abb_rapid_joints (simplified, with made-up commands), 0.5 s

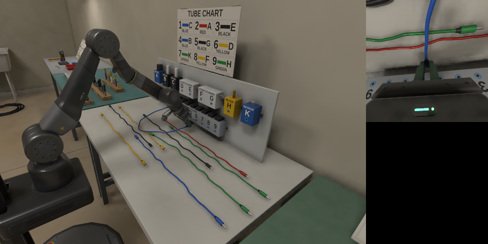R joints -4 47 81 -9 20 13, 727 -31 902, 54 -2 -84, 3 100 0, 12. Torso joints 428. Base. Camera 106 -821 1422, 53 72 -45, 81 -59 1
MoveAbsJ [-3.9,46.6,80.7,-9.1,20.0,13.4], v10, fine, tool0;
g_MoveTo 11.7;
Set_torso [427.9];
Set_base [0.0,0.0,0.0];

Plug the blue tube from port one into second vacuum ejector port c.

MoveAbsJ [-8.6,36.6,80.4,-10.1,30.6,16.8], v300, fine, tool0;
g_MoveTo 0.4;
